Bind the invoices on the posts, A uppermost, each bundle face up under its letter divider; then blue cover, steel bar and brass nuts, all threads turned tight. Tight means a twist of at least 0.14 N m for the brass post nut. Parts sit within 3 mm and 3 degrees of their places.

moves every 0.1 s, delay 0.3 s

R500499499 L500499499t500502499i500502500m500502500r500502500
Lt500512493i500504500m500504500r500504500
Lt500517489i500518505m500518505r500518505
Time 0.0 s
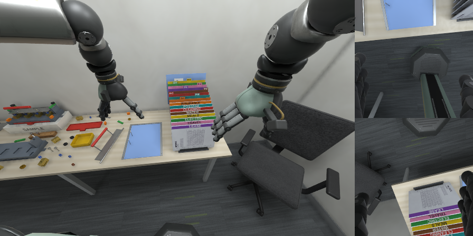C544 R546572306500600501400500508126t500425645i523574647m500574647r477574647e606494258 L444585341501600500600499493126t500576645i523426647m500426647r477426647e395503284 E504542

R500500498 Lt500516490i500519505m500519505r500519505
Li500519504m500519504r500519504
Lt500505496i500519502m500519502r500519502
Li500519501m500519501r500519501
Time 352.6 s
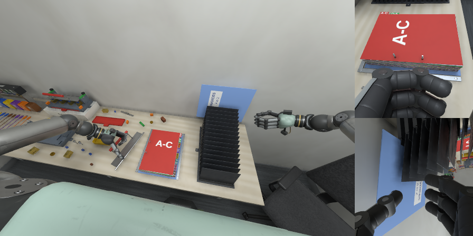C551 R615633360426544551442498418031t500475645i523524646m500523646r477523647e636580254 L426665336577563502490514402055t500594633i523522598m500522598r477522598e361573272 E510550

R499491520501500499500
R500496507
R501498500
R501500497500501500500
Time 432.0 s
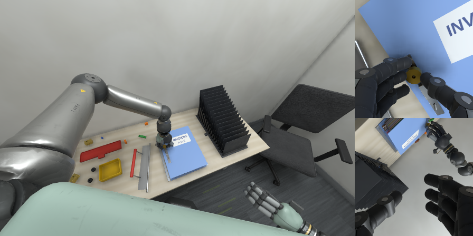C551 R576645272444526579429436471032t500474645i523523647m500524647r477524646e643555210 L479684340494600502594506468018t500519644i523488645m500482646r477487645e426566330 E510550

hold
hold
Lt500497499m500501500
Lt500501500m500501500
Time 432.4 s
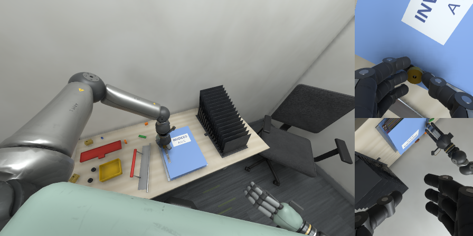C551 R576645272444526579429436471032t500474645i523523647m500524647r477524646e643555210 L479684340496600505570506429018t500520645i523486646m500484646r477486646e425565330 E510550

Lm500499500
Lt500501500i500499500r500499500
Lt500501500i500498500m500498500r500498500
Lt500501500i500497500r500497500
L498500499500500500500t500504500i500494500m500495500r500494500
Lt500505500i500492501m500495501r500492501
Lt500506500i500493501m500495501
hold
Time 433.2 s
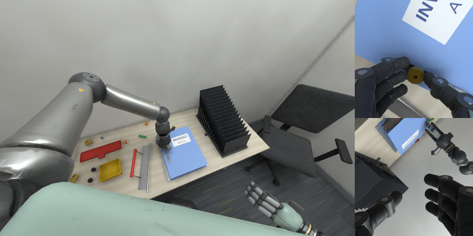C551 R576645272444526579429436471032t500474645i523523647m500524647r477524646e643555210 L478684340496600505570506429024t500523645i523484646m500482646r477484646e425565330 E510550

Lt500505500m500498500r500498500
Lt500505500r500498500
L500498498i500499500
L500497498t500505501
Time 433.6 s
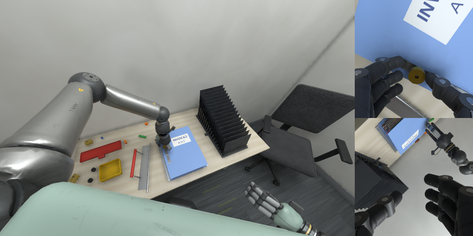C551 R576645272444526579429436471032t500474645i523523647m500524647r477524646e643555210 L478684340496600505570506429031t500526644i523477647m500476647r477477646e425565329 E510550

L500496499500488500500
L500496500500466500500t500499501
L499498500500452500500t500497500
L499499500501448500500
L498499500501447500500
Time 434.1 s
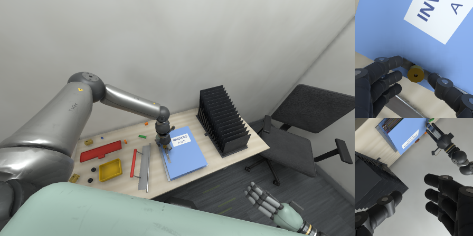C551 R576645272444526579429436471032t500474645i523523647m500524647r477524646e643555210 L478683340495600504575506434036t500530645i523476647m500476647r477475646e425565330 E510550

L498499500501448500500
L499500500501448500500t500499500
L499500499500447500500
L498499499500447500500
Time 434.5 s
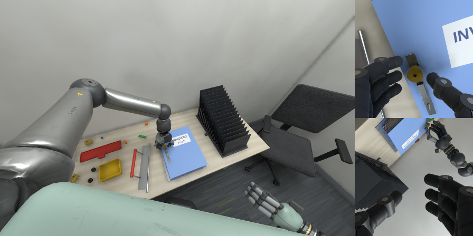C551 R576645272444526579429436471032t500474645i523523647m500524647r477524646e643555210 L478683340494600500600506504034t500527645i523476647m500476647r477475646e423570328 E510550

L498499499501447500500e492509496
L499500499501447500500
L499500499501448500500
L499499498501448500500
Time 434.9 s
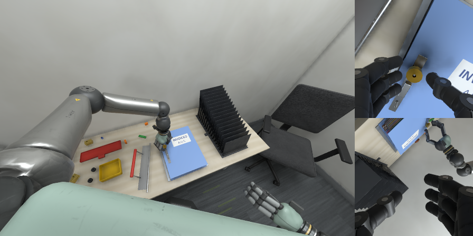C551 R576645272444526579429436471032t500474645i523523647m500524647r477524646e643555210 L478683340496600495567507574033t500527645i523476647m500476647r477475646e419576326 E510550

L499499498500447500500
L499500499500447500500
L499500499501447500500e491508494
L499500498501447500500
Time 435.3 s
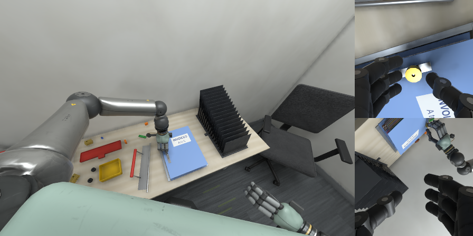C551 R576645272444526579429436471032t500474645i523523647m500524647r477524646e643555210 L478683340500600494493506600033t500527645i523476647m500476647r477475646e415581324 E510550

L500499498501448499500
L499499498501448500500
L499499498500448500500
L500500499500447500500e498500499
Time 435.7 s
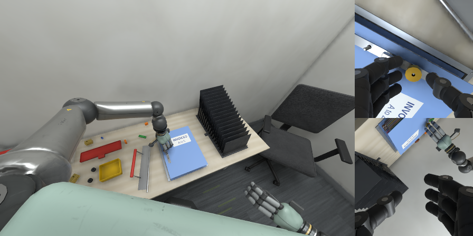C551 R576645272444526579429436471032t500474645i523523647m500524647r477524646e643555210 L478683340504600496423506564033t500527645i523476647m500476647r477475646e411585321 E510550

L500500499501447500500e500497501
L500499499501447500500
L499499499501447500500e502498502
L499499499501459500500
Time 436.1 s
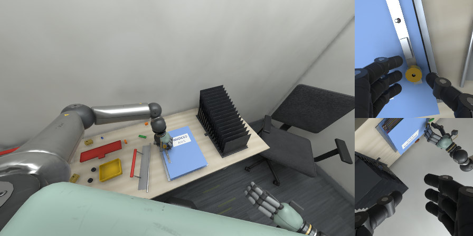C551 R576645272444526579429436471032t500474645i523523647m500524647r477524646e644555210 L478683339506600500401506489033t500527645i523476647m500476647r477475646e408588319 E510550

L500499500500480500500
hold
hold
hold
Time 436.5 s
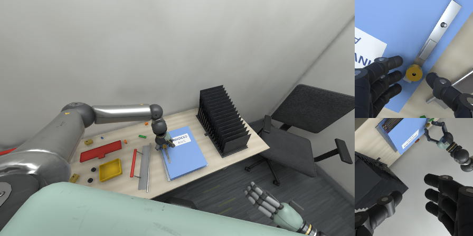C551 R576645272444526579429436471032t500474645i523523647m500524647r477524646e643555210 L478683340504600505433506426033t500527645i523476647m500476647r477475646e409588319 E510550

L499503499t500497500i500504500m500504500r500503500
L498506499t500493500i500505500m500505500r500507500
Lt500490500i500505500m500505500r500510500
L499501500t500495500i500505500m500505500r500505500
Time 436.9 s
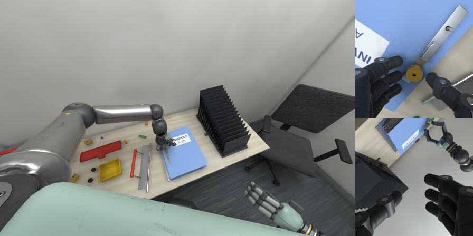C551 R576645272444526579429436471032t500474645i523523647m500524647r477524646e643555210 L478683340503600504437505423033t500526645i523476647m500476647r477475646e409588319 E510550

L499500500500503500500t500495500i500505500m500505500r500504500
L499499499500509499500t500498500i500501500m500501500r500501500
L499499499500526499500t500494498i500501499m500502499r500502499
L499500500500543500500t500490496i500502499m500505498r500504499e501490504
